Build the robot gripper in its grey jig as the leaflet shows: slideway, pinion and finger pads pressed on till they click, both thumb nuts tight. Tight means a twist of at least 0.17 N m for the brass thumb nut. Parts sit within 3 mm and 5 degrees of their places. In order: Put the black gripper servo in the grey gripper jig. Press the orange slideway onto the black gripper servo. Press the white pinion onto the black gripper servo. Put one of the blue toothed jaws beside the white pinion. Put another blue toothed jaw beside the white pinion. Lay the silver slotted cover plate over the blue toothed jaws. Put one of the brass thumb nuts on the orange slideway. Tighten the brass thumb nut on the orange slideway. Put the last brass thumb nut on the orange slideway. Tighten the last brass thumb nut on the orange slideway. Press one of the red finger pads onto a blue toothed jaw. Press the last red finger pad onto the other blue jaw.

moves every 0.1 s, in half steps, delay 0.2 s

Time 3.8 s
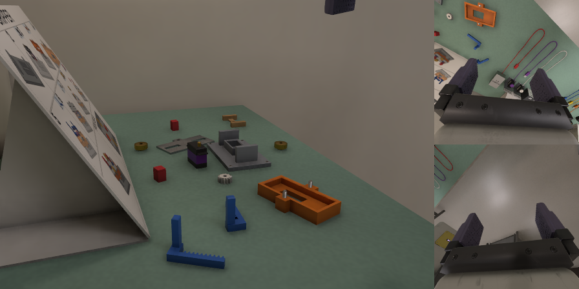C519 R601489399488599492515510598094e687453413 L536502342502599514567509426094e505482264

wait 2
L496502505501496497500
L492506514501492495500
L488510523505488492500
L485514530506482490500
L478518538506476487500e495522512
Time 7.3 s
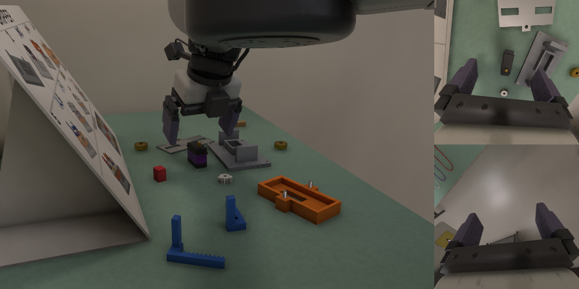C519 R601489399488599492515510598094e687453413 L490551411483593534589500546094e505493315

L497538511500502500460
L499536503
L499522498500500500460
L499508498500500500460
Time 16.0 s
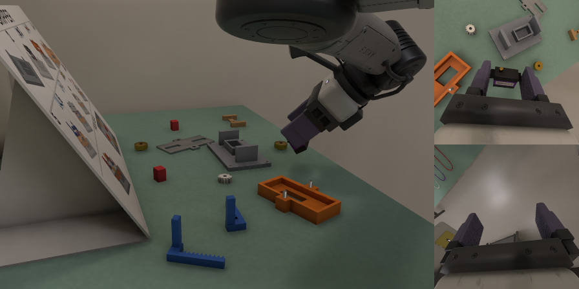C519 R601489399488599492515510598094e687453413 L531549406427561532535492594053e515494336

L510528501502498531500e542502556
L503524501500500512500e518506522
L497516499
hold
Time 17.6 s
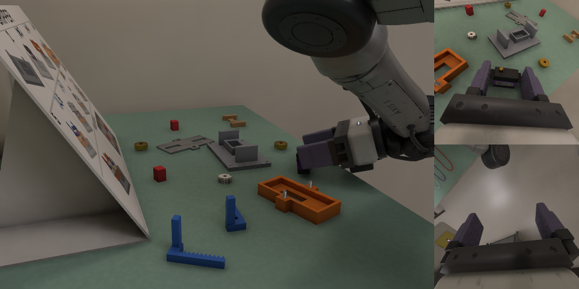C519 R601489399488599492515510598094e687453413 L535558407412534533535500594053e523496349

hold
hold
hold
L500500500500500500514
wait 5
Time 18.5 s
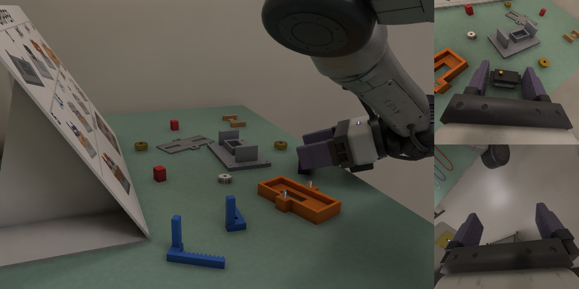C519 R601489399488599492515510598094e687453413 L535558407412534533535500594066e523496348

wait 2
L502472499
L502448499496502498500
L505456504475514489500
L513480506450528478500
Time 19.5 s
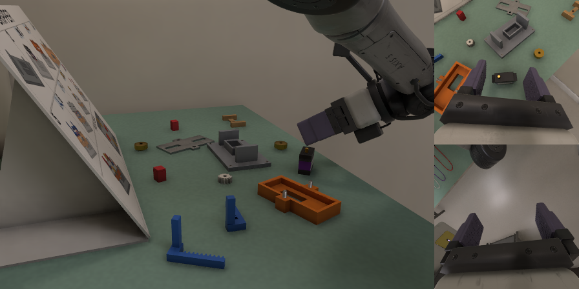C519 R601489399488599492515510598094e687453413 L538550408432564535563526573067e517482341

L515502503459564470500
L513502502466568469500
L507504500473570470500e477488453
L503504498480570470500
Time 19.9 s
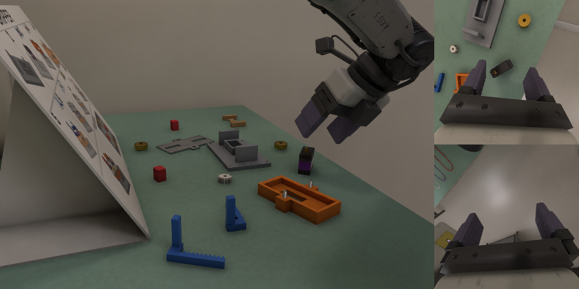C519 R601489399488599492515510598094e687453414 L541550408462586535591526533067e512477332

L495502496489564474500
L486502492496556477500
L475504489499540482500
L471502489500526488500
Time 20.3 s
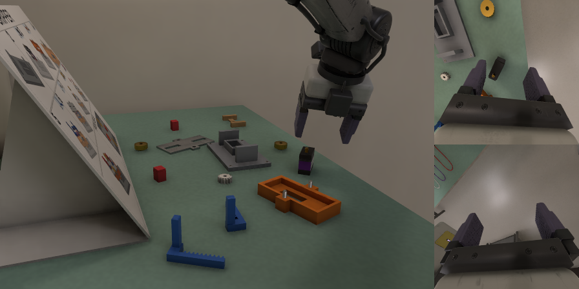C519 R601489399488599492515510598094e687453413 L541551408503594533597505477067e508478322

L480502493
L494502497
hold
hold
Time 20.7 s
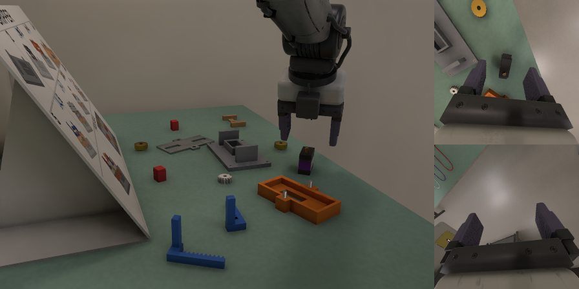C519 R601489399488599492515510598094e687453413 L537551406512594533594500466067e506480318

L499518498500500500471
L499536498e502506508
L500542500
L499534503
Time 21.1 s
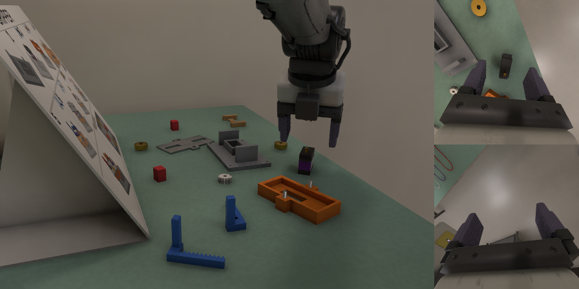C519 R601489399488599492515510598094e687453413 L537555406512594532594500466064e507481319

L500520500
hold
L500500500
hold
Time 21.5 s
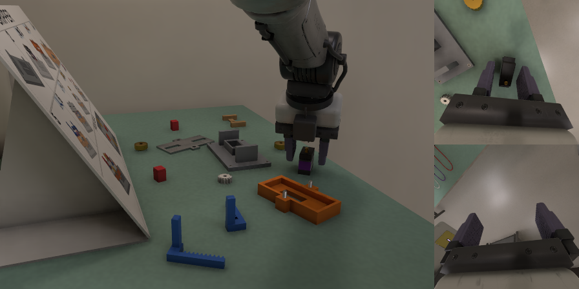C519 R601489399488599492515510598094e687453413 L537560406512594533594500466038e507483320

hold
L500500500
hold
hold
L500500500500500500462
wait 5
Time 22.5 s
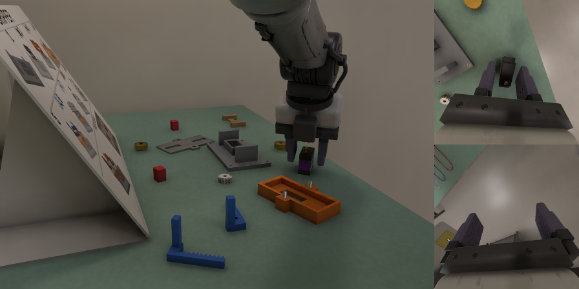C519 R601489399488599492515510598094e687453413 L537560406512594533594500466027e507483320

hold
hold
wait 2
L500492500
L499482503500498500500
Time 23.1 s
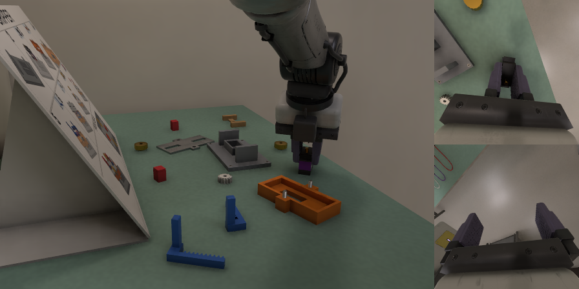C519 R601489399488599492515510598094e687453413 L537560406512594533594500466019e507483320

L489462516499488505500
L474446531497474511500
L453450558499454510500
L431464575500436504500
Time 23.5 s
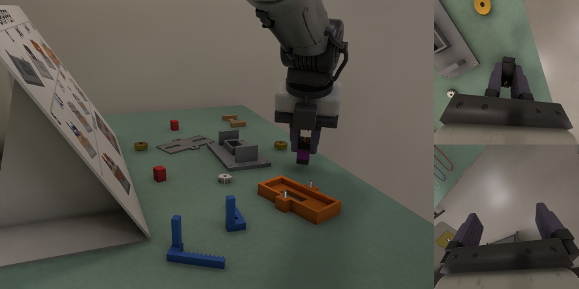C519 R601489399488599492515510598094e687453413 L532551411502595533598504480019e508479322

L418484574503436498500e524494553
L412500559505444492500
L416512531505462492500
L429520509503478498500
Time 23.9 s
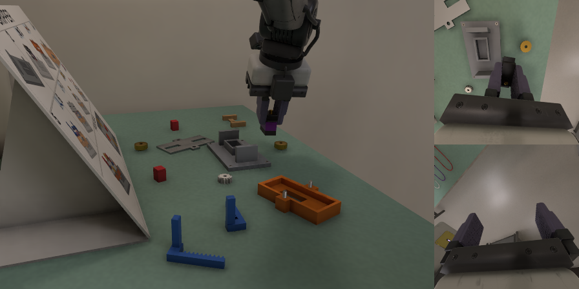C519 R601489399488599492515510598094e687453413 L517548424491594532598502521019e512478332

L458524499502490499500
L487524498
L500516500
L500506500
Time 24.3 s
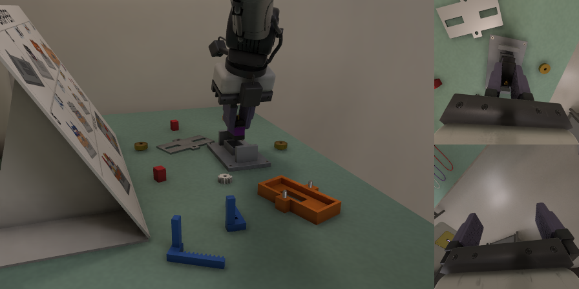C519 R601489399488599492515510598094e687453413 L507552425490594533595500531019e512482333

hold
hold
hold
L500502500
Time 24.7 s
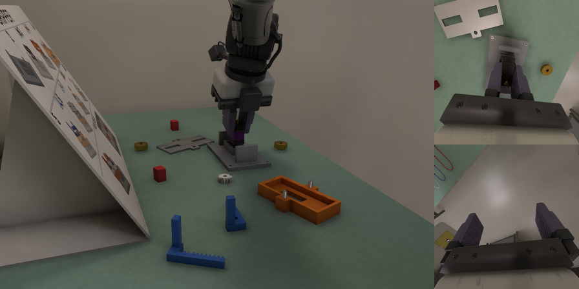C519 R601489399488599492515510598094e687453413 L507553425490594533595500530019e512482333

L500504500501500502500
L500508500
L500508500
L500508500
L500508500
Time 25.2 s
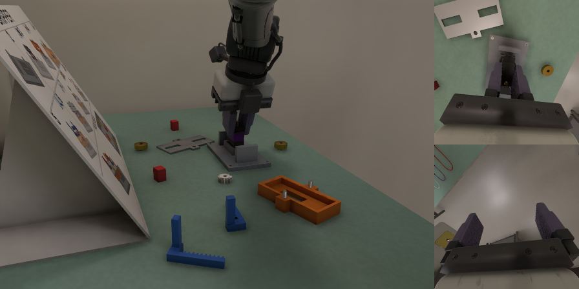C519 R601489399488599492515510598094e687453413 L507555425489594533595501530019e513483333

L500510500
L500510500
L500510500
L500508500
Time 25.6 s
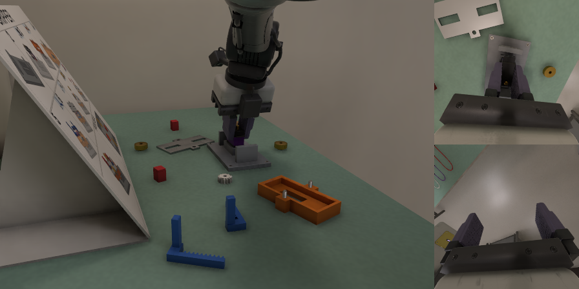C519 R601489399488599492515510598094e687453413 L507557425489594533595500530019e513484334

hold
hold
L500502500500500500512
hold
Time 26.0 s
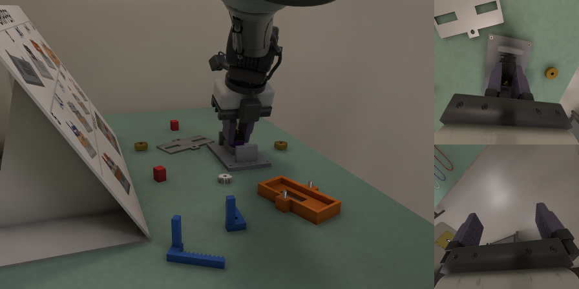C519 R601489399488599492515510598094e687453413 L507558425489594533595500530019e513485334

hold
hold
hold
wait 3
L500498500
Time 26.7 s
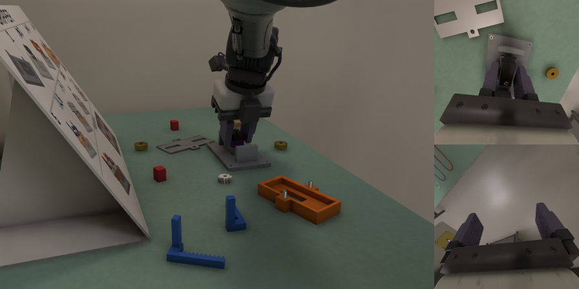C519 R601489399488599492515510598094e687453413 L507558425489594533595500531031e513485334

hold
hold
hold
L500468500500500500540
L503438494500500500540
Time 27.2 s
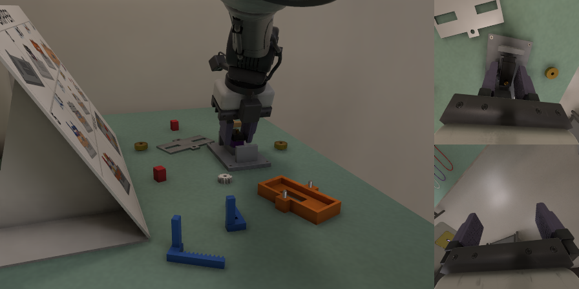C519 R601489399488599492515510598094e687453413 L507557425489594533595501530031e513485334

L512440465499492503540
L524460430497484506540e478456443
L534480408497480506540
L539492401498478504540
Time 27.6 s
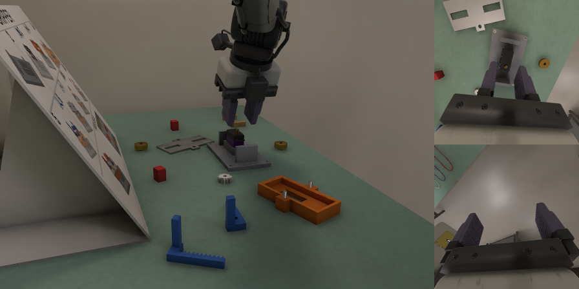C519 R601489399488599492515510598094e687453414 L510546418485594532593503536042e510477326

L538502399499480498537
L539508401499480494500
L537512404499480494500e480524423
L535518410499482494500
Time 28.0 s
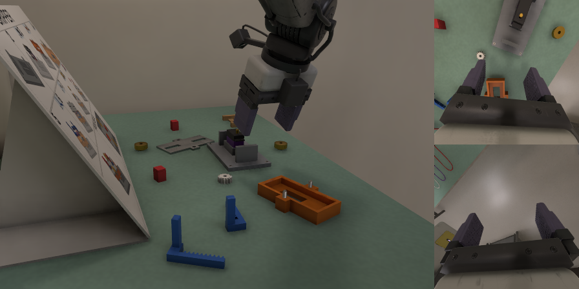C519 R601489399488599492515510598094e687453413 L519546396480594529586503550078e504476309

L530526424500484496500
L523532440501488497500
L514536464499494498500
L505534485
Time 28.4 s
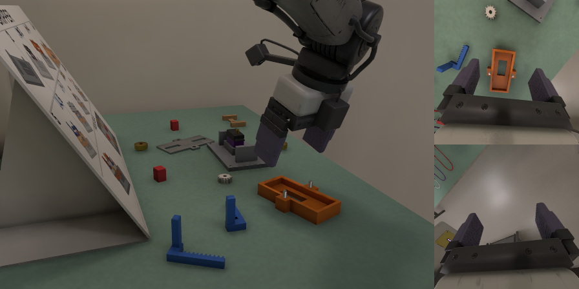C519 R601489399488599492515510598094e687453413 L525551379480594527580500560088e502482296

L502520496
L500506500
L500500500500498500500
hold
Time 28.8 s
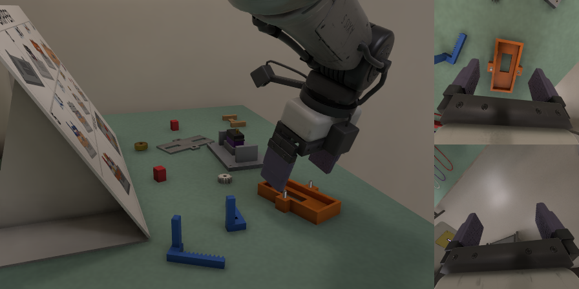C519 R601489399488599492515510598094e687453413 L526555377480594526580500561088e502483296

hold
L500518500
L499534498
L499538498
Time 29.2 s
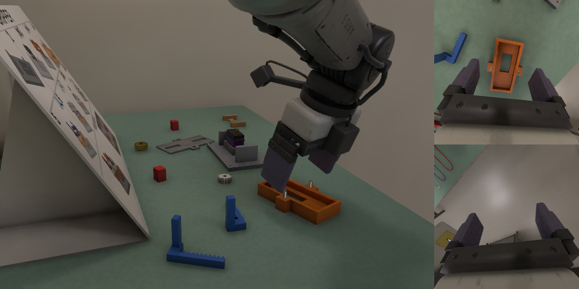C519 R601489399488599492515510598094e687453413 L526557377480594526579500561088e502484297

L500534500
L500520500
L500506500
hold
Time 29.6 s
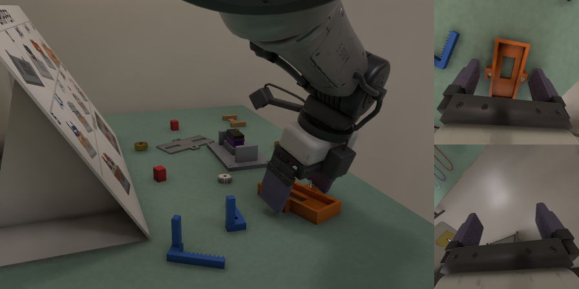C519 R601489399488599492515510598094e687453413 L526564377480594526579500561088e502486298

hold
L500500500500500500460
L500500500500500500460
L500500500500500500460
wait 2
L500500500500500500460
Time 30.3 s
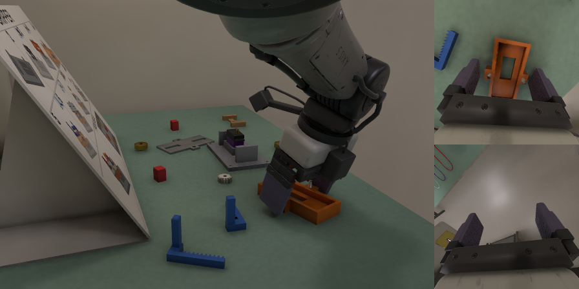C519 R601489399488599492515510598094e687453413 L526564377480594526579500561075e502486299

L500500500500500500460
L500500500500500500490
L500500500500500500490
L500500500500500500490
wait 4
L500492500
L499480503
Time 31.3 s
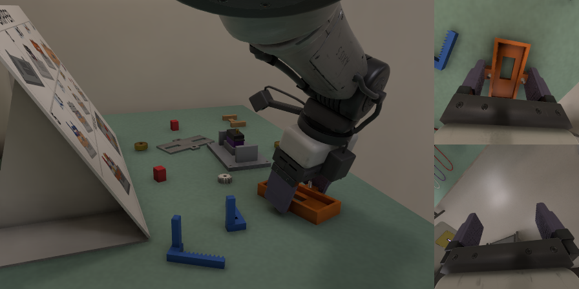C519 R601489399488599492515510598094e687453413 L526564377480594526579500561069e502486299

L495456515500502500500
L486436531500506500500
L475434564499514503500
L464444593498520504500e510470561
